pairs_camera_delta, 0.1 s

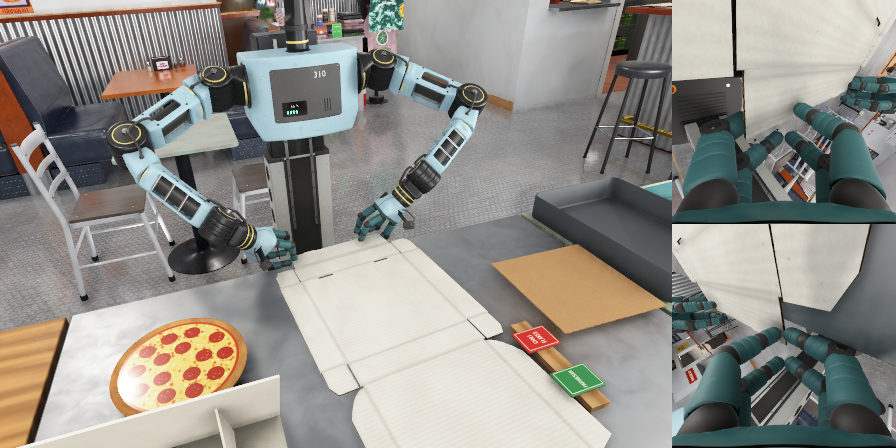R -123 79 1104, 60 34 73, -69 69 24, 1, tips 19 -10 129, 19 7 128, -19 8 128, -19 -7 128. L 74 29 1174, -69 68 24, -59 -34 -73, 23, tips 19 17 131, 19 -22 131, -19 -8 131, -19 9 131. Base. Camera 622, -5 -87 -50

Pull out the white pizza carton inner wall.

R: position x=+0 y=+0 z=+1 rotation rx=+0.1 ry=-0.1 rz=-0.1 grip=-1 thumb thumb_x=+0 thumb_y=+2 thumb_z=+0 index index_x=+0 index_y=-2 index_z=+0 middle middle_x=+0 middle_y=-2 middle_z=+0 ring ring_x=+0 ring_y=+2 ring_z=+0 | L: position x=-1 y=-1 z=+0 grip=-5 thumb thumb_x=+0 thumb_y=-3 thumb_z=-2 index index_x=+0 index_y=+7 index_z=-2 middle middle_x=+0 middle_y=+7 middle_z=-2 ring ring_x=+0 ring_y=-7 ring_z=-2 | base forward=+0 left=+0 turn_left=+0.0
